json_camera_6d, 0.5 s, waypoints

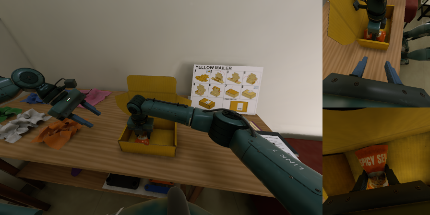R -90 144 546, 0 74 68, 99 7 -8, 44. L -276 45 438, 58 61 54, -11 72 -68, 50. Base. Camera 458, 0 -80 -59
{"right": {"position": [-0.090, 0.144, 0.546], "rotation": [0.110, -0.671, 0.733, 0.994, 0.073, -0.082], "gripper": 0.044}, "left": {"position": [-0.276, 0.045, 0.438], "rotation": [0.804, -0.338, -0.489, -0.113, 0.720, -0.684], "gripper": 0.050}, "base": [0.000, 0.000, 0.000]}

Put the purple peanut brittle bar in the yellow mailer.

{"right": {"position": [-0.090, 0.144, 0.545], "rotation": [0.110, -0.671, 0.733, 0.994, 0.073, -0.082], "gripper": 0.080}, "left": {"position": [-0.276, 0.045, 0.438], "rotation": [0.804, -0.338, -0.489, -0.113, 0.720, -0.684], "gripper": 0.050}, "base": [0.000, 0.000, 0.000]}
